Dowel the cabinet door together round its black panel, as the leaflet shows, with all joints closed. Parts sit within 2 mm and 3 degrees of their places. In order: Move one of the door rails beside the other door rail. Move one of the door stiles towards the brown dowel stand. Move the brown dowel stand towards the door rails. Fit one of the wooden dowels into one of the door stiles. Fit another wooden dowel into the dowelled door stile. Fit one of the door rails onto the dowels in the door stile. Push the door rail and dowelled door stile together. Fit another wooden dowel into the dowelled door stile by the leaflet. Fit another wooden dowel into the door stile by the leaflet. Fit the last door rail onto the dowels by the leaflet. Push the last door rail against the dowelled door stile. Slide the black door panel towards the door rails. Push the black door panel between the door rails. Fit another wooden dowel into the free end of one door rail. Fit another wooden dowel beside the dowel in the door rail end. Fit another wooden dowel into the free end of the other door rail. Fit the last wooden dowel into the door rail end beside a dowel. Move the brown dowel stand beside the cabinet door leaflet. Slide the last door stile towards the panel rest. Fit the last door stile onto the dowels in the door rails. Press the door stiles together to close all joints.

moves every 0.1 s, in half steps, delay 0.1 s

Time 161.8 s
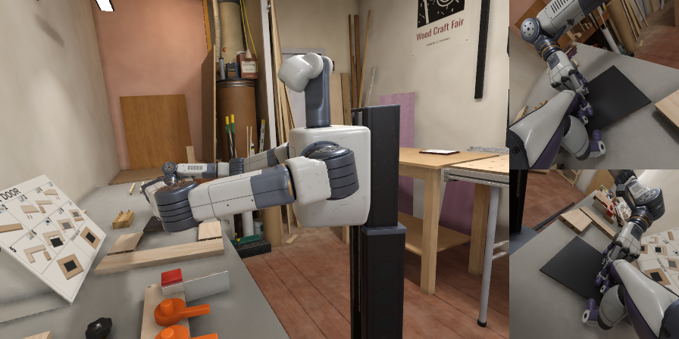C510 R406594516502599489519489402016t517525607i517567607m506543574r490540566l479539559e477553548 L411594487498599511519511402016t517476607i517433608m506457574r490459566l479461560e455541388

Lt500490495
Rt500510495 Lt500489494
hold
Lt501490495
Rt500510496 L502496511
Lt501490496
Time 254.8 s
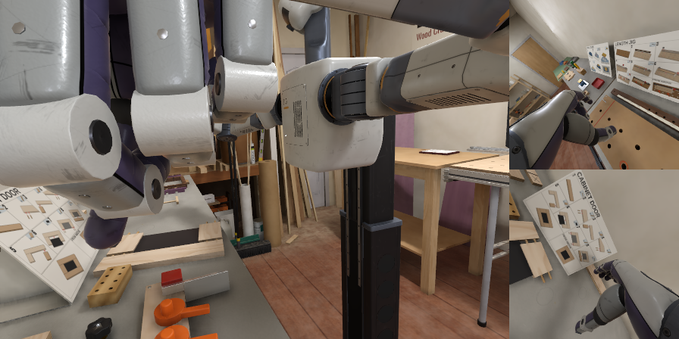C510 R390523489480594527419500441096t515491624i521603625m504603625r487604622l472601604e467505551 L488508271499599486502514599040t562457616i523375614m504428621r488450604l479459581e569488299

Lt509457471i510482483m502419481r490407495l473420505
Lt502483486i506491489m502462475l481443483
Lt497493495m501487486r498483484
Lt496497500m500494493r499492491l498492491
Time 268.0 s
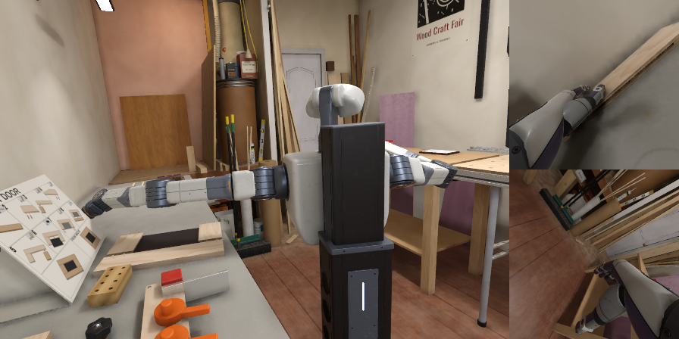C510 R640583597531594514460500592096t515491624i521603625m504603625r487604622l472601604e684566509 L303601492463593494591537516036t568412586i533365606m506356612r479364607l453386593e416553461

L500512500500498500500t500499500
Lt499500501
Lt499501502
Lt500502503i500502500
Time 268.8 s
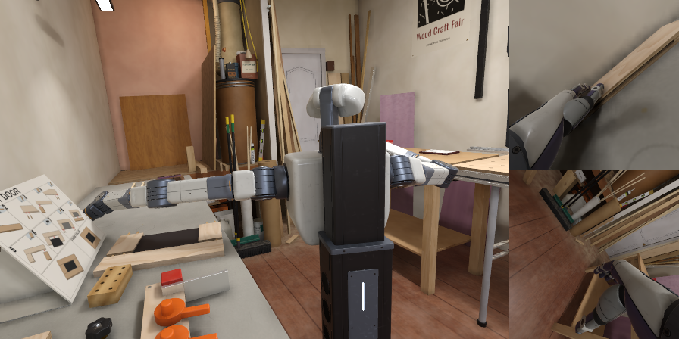C510 R640583597531594514460500592096t515491624i521603625m504603625r487604622l472601604e684566509 L305601493463592493591538519034t567409585i533365605m506355611r479363606l453386593e416552459

L545506527499486498500t500504504m500501500r500502501
L546506529499486498500
L545506530498486497500t504506503m500503501
L545504530499486498500t503501499i500502502m500504503r500502502
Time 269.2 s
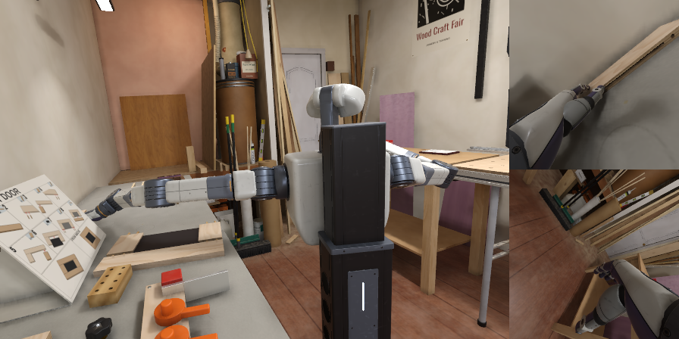C510 R640583597531594514460500592096t515491624i521603625m504603625r487604622l472601604e684566509 L314601498463592489588538527039t567413589i533365605m506354609r479363605l453386593e416551457

L544502533501486497500
L544502533501486497500t500498498
L542504534501486497500m500504503r500503502
L540504534501486497500m500504504
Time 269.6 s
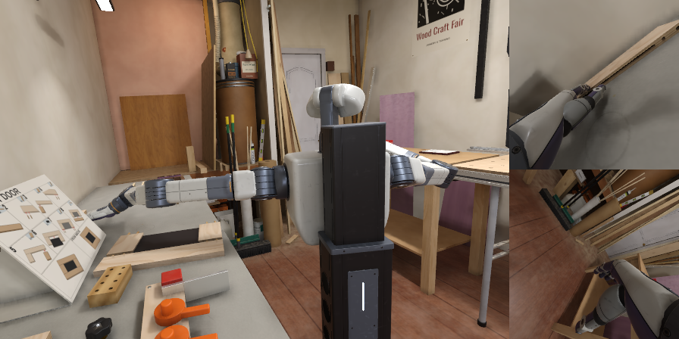C510 R640583597531594514460500592096t515491624i521603625m504603625r487604622l472601604e684566509 L322601504464592485585539536037t569413587i533367607m506355610r479365607l453386593e416552459

L539504536501484497500i500499500r500499500
L539500536501484497500i500499499m500500501r500498499e501502533
L539498536499484498500m500498499e502498535
L536498536500486500500m500498498
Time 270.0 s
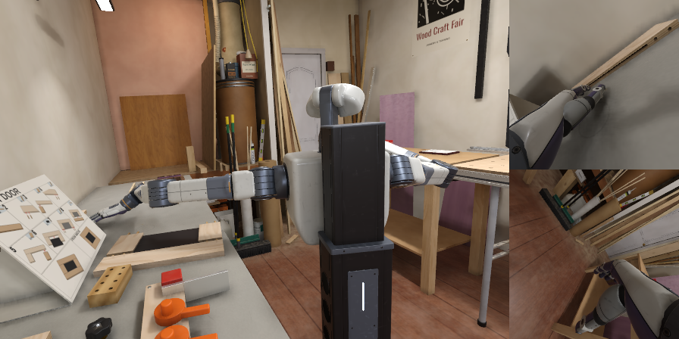C510 R639583597531594514460500592096t515491624i521603625m504603625r487604622l472601604e684565509 L330602511467593482581537545035t569412587i533366606m506357613r479365607l453386593e417552465

L536500539500486500500
L533502538499486498500
L533502538499484498500
L530498538500484500500
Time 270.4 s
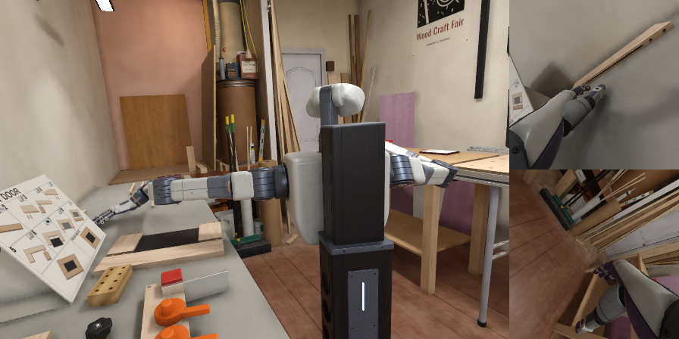C510 R639583597531594514460500592096t515491624i521603625m504603625r487604622l472601604e684566509 L338602519470593478575537554036t569412587i533366606m506356612r479365607l453386593e418553474

L529494536500486500500
L520484525500490500500
L508470512
L503454505
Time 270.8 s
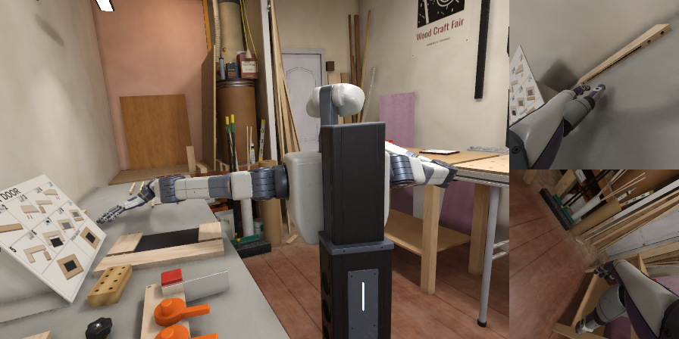C510 R639583597531594514460500592096t515491624i521603625m504603625r487604622l472601604e684566509 L342599524471593476572537559036t569412587i533366606m506356612r479365607l453386593e420554480

L507438507
L511440512
L511456512
L506476508
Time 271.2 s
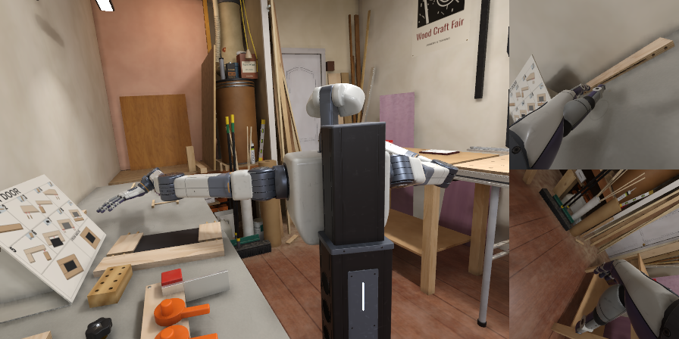C510 R640583597531594514460500592096t515491624i521603625m504603625r487604622l472601604e684566509 L344587526471593477572537559036t569412587i533366606m506356612r479365607l453386593e420551481

L502490503
hold
hold
L480504477500508500500
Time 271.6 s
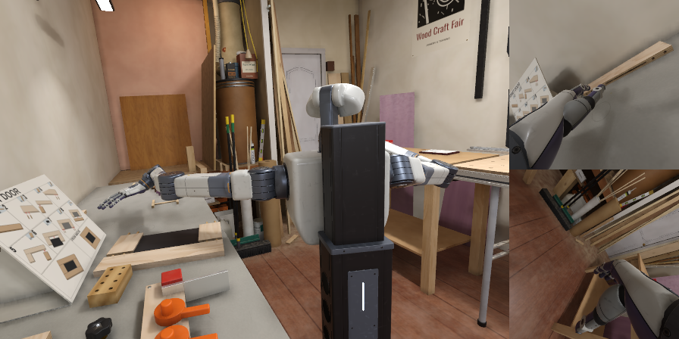C510 R639583597531594514460500592096t515491624i521603625m504603625r487604622l472601604e684566509 L344586526471593476572537559036t569412587i533366606m506356612r479365607l453386593e420551481

L459508453500516500500
L440512432500522500500
L434514427500526500500
L431516426500526500500
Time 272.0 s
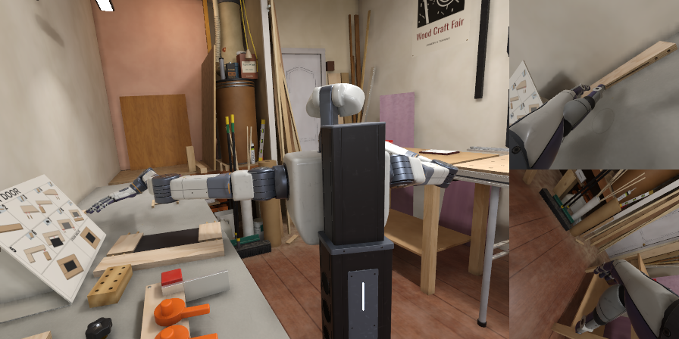C510 R639583597531594514460500592096t515491624i521603625m504603625r487604622l472601604e684566509 L333588515468593480579538548036t569412587i533366606m506356612r479365607l453386593e417551468

L434516434500526500500
L439514445500522500500
L444514453501520502500
L447514461501520502500
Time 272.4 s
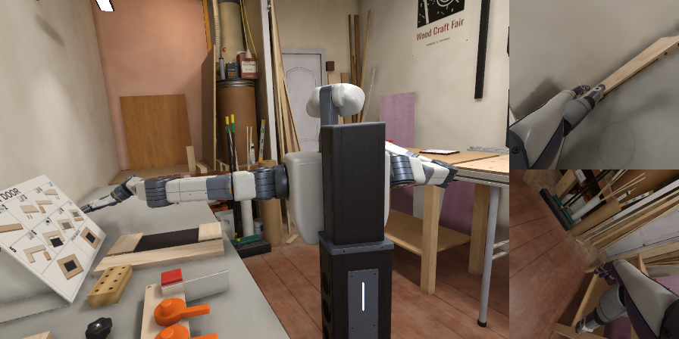C510 R639583597531594514460500592096t515491624i521603625m504603625r487604622l472601604e684566509 L320591503466593485586537534036t568412587i533366606m506356612r479365607l453386593e416550458

L445516465501520502500
L445514465500518500500
L445516465500518500500
L450516469500516500500
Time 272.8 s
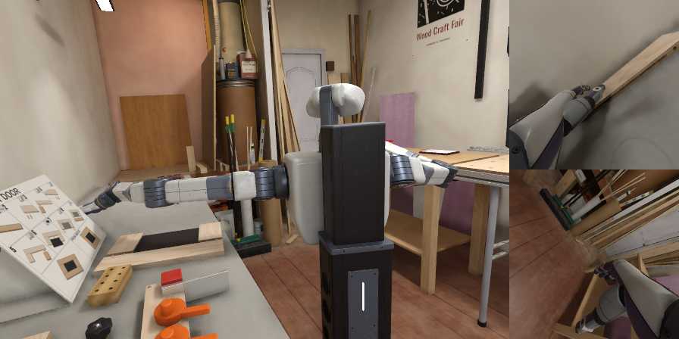C510 R639583597531594514460500592096t515491624i521603625m504603625r487604622l472601604e684566509 L309595496464593490590537522036t568412587i533366606m506356612r479365607l453386593e416550457

L455516473501514502500
L470514484501510502500
L486516493
L496518498
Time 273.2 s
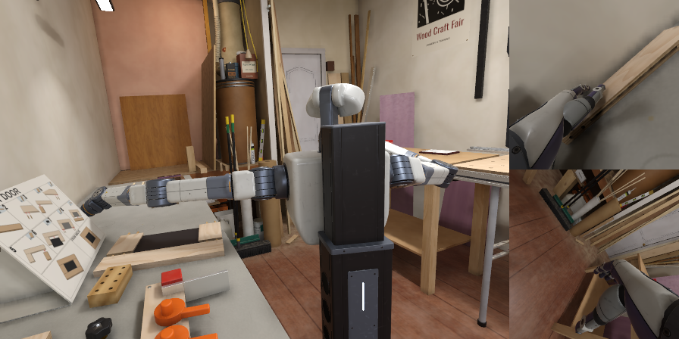C510 R639583597531594514460500592096t515491624i521603625m504603625r487604622l472601604e684566509 L302598492463593493591537516036t568412587i533366606m506356612r479365607l453386593e416552461

L499518498
L500518500
L498516501
L498512501
